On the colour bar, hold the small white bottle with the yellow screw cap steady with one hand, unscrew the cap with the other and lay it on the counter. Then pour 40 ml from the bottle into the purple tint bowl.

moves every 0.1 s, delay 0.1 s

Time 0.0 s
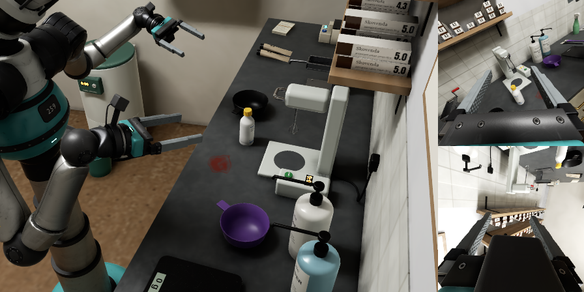C540 R483641434582521553446501584080e398683388 L479652552573510433434531432080e384671555

hold
R501503503498500503500 L503507499500499502500
R502509508496500507496 L509517497500497505500
R504513513493500511500 L514526495501496509500
R504517515492500513497 L517533495501495511500
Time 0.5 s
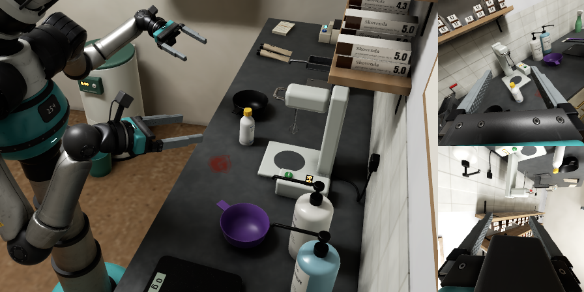C540 R484643436580529552445501584076e400682388 L482657551575514435434527430080e384671554

R504517516491500514500 L519538494501494512500
R504518517491499515497 L521541493501494513500
R504518517490499515500 L521542493501494513500
R503518517490500515497 L521543493501493514500
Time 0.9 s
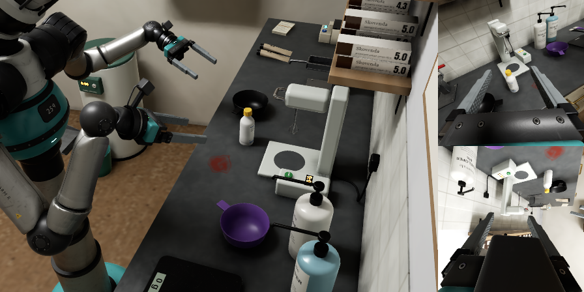C540 R486651443571552547444501583070e411676389 L490673548576528441436517425080e385671555

R502517517491500515500e527477505 L521542493501493514500
R502517516491500515500e526473501 L521541493501493514500
R503517516491500515500e525472502 L520541493501494513500
R503517517491499515495e524472507 L519542493501495511500
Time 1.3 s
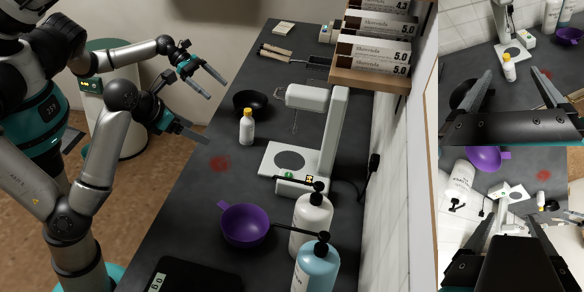C540 R487658451557573538444500583067e423666392 L499691545574544449441505419080e389671556

R502516516491499515500e522472510 L517539493501496508500
R502515516491499515500e521472512 L514534493
R502514514491500514500e518474512 L511528493501499502500
R501512512492500512500e515476512 L508524494
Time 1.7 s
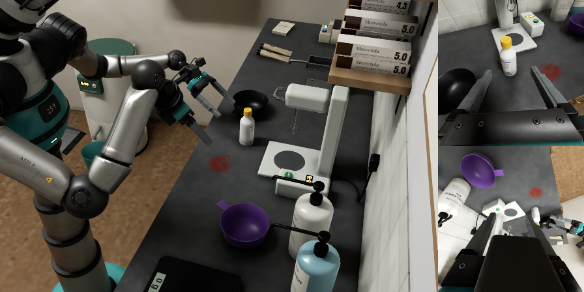C540 R488665458539588527443499582062e432654396 L506707542572551453445500417080e397673555

R500508508495500508500e509484508 L505515496
R500503504498500503497e504493503
hold
hold
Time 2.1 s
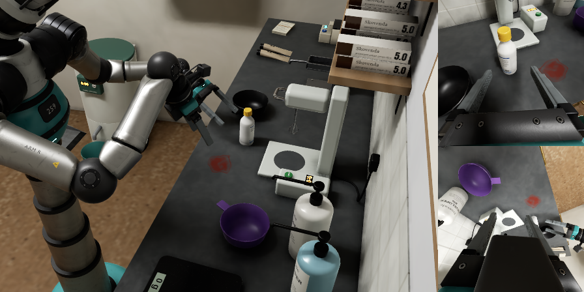C540 R488668460530593521443500582059e437647399 L508713541571552453445500416080e400675553

R500500500
hold
hold
R500500500502503501500 L502501499
R500500500507520505500e501491492 L509506495
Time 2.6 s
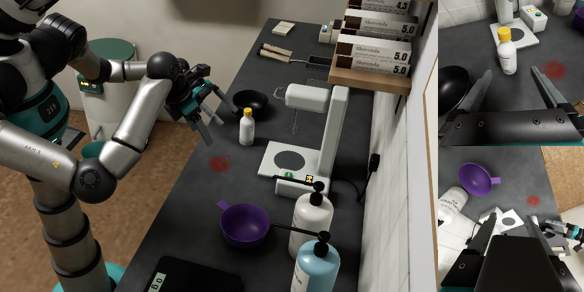C540 R488668460530593522444499583059e437647399 L508713541571552453445500416080e400675553

R500500500513538509500e502483487 L518511490500500500496
R501500499516547510500 L525516486
R500500500517549511500e500497497 L529518484500500500495
R500500501517549511500 L527518485
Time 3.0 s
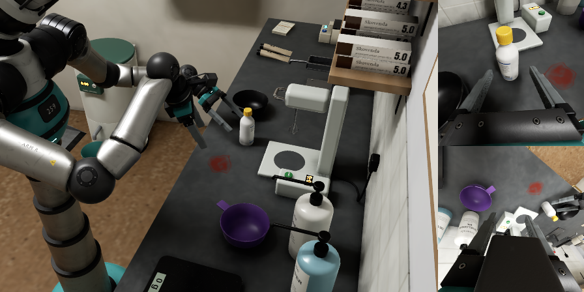C540 R488668460531593522496478597059e437644396 L516718536571552453445500416075e407677551

R501499500516549511500e500497498 L523516487
R500500500516548511500 L517512490
R500500499515546511500e500497498 L513508493
R499501501510529507500 L507505496
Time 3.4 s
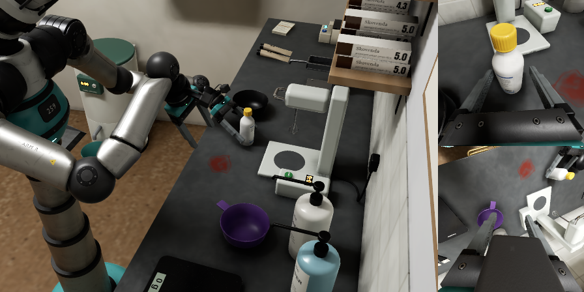C540 R488668460531593522564463568059e437643396 L526724531571552453445500416075e418679545

R500499500504510502500 L502501499
hold
R500500500500500500500 L500500501499500500460
L500500500499500500460
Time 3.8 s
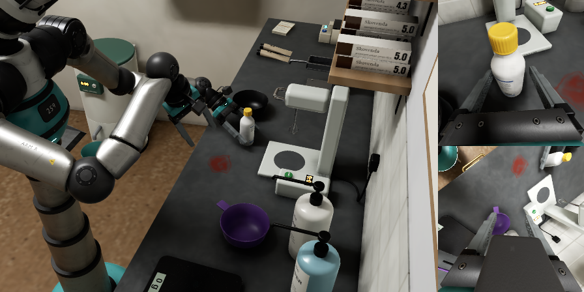C540 R488668460531592522575462553059e437643396 L527725531571552453445500416074e420679543

L500500500500500500460
L500500500500500500460
L500500500500500500460
L500500500500500500490
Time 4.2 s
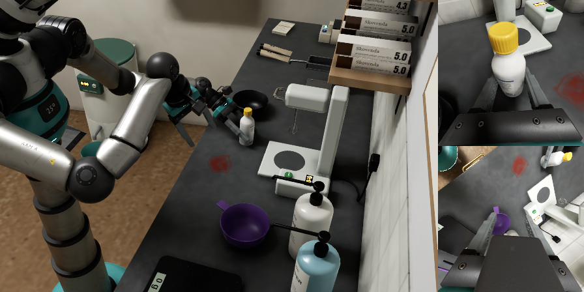C540 R488668460531592522576462553059e437643396 L527725531571552453445500416046e420679543

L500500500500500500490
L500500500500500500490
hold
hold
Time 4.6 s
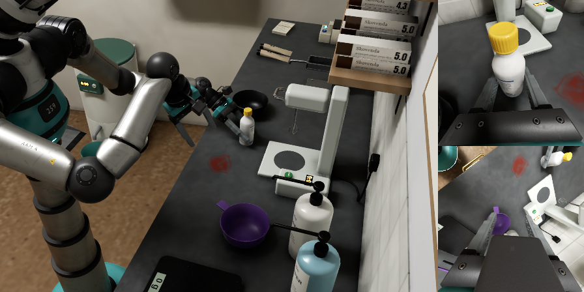C540 R488668460531592522576462553059e437643396 L527725531571552453445500416045e420679543

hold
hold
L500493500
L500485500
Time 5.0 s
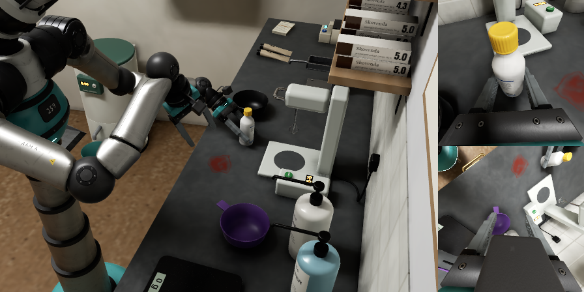C540 R488668460531592522575462553059e437643396 L527725531571552453445500416045e420679543

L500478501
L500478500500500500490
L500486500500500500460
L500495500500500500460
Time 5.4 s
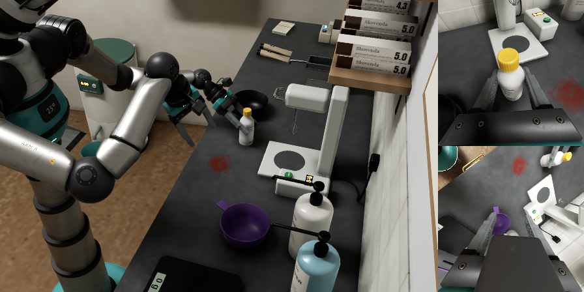C540 R488668460531592522575462553059e437643396 L527716530571552453445500416047e418677547

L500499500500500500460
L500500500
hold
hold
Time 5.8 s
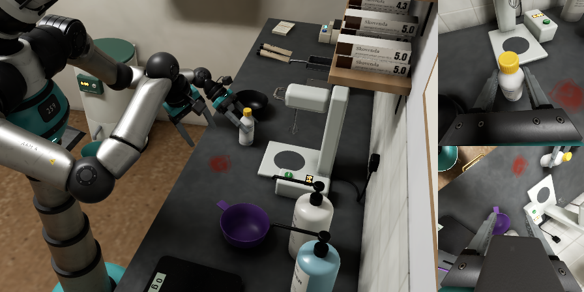C540 R488668460531592522576462553059e437643396 L527716530571552453445500416047e418676547

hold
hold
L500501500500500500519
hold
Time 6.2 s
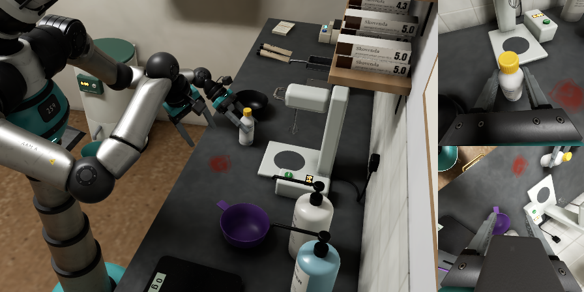C540 R488668460531592522576462553059e437643396 L527716531571552453445500416045e418676547

hold
hold
hold
L500506500
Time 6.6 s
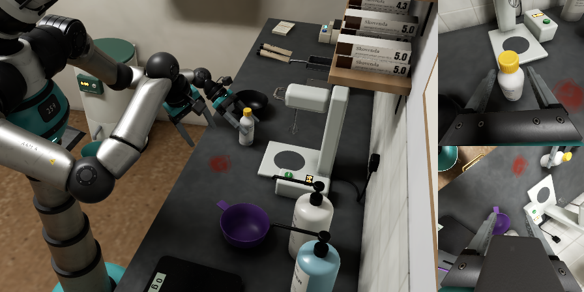C540 R488668460531592522576462553059e437643396 L527716531571552453445500416064e418677547

L500516500
L499521500500500499500
L499519500
L500513500
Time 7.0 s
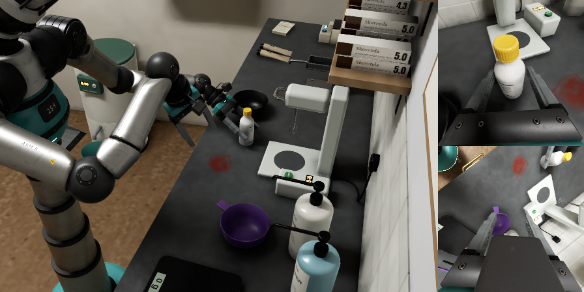C540 R488668460531592522576462553059e437643396 L526723531572551453445500416064e419678545

L500506500
hold
L500500500500500500460
L500500500500500500460
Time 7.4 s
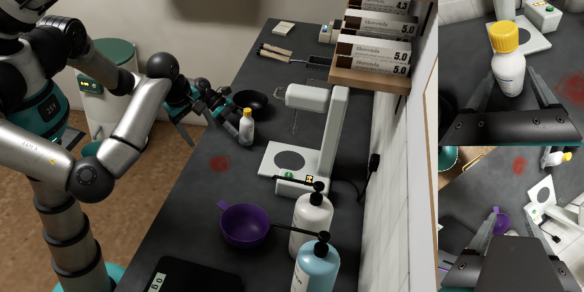C540 R488668460531592522576462553059e437643396 L526725531572551453445500416064e419679543

L500500500500500500460
L500500500500500500460
L500500500500500500460
L500500500500500500490
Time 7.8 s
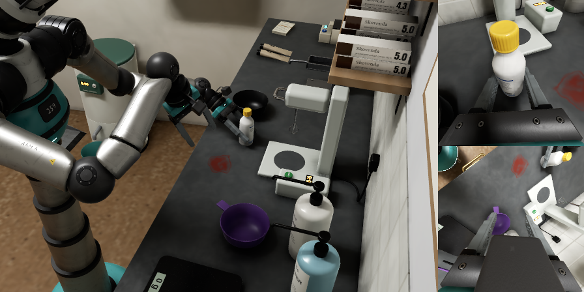C540 R488668460531592522576462553059e437643396 L527725531572551453445500416045e419679543

L500500500500500500490
L500500500500500500490
hold
hold
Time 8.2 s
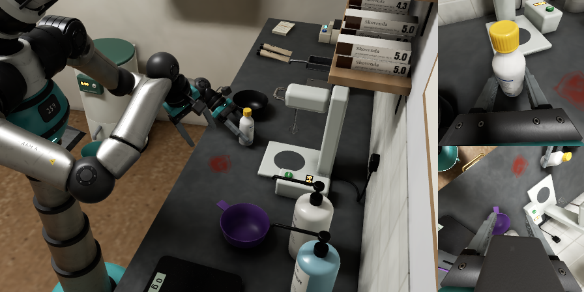C540 R488668460531592522576462553059e437643396 L527725531572551453445500416045e419679543

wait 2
L500493501
L500485501
L500478500
L500478500
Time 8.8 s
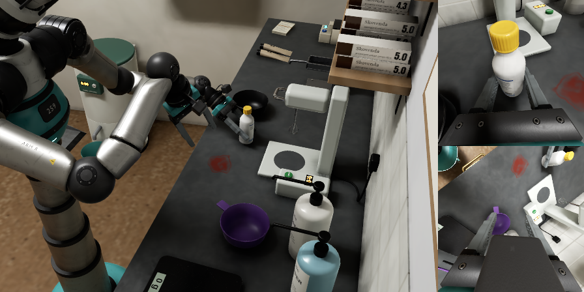C540 R488668460531592522576462553059e437643396 L527722531572551453445500416045e419678544

L500485500
hold
hold
hold
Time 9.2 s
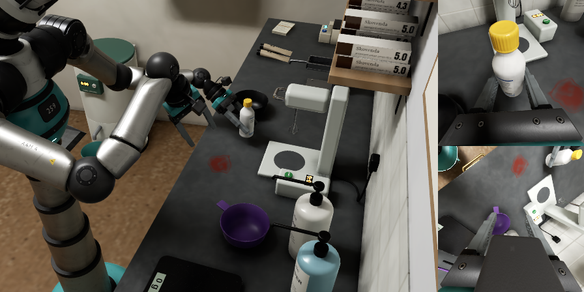C540 R488668460531592522576462553059e437643396 L526716531572551453445500416045e417677547

R502503505501504501500 L497500493501502499500
R503507510502507502497 L494500485503505498500
R503510513503509503500 L491500478504508497500
R504510513504510502500 L489500472505510496500
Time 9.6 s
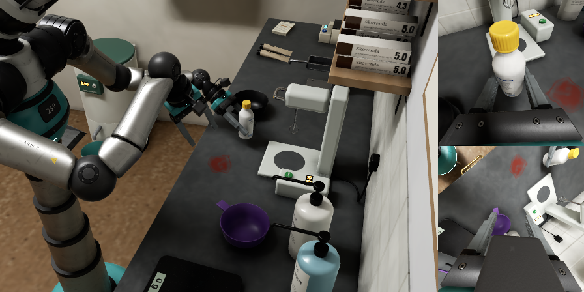C540 R489670462531593522579462549056e438644398 L525716528571551452443503418045e416677547

R505510514504511502500 L486500466506512495500
R504510514504510503495 L484500461507513495500e492502501
R504510515504510503500 L483500459508514494500
R505510515504511503500 L483501458508515494500
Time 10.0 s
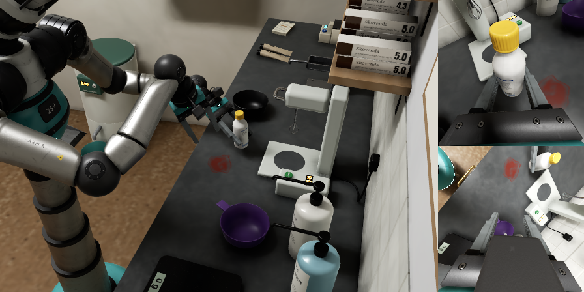C540 R490674468530593522587464534051e438646403 L520716514566551445431514429045e413679546

R505510514503511502500 L483501458507515494500
R504510513503510502496 L484500460507514495500
R504509513503509502500 L484500463507513495500
R504508512503508502500 L486500468506511495500
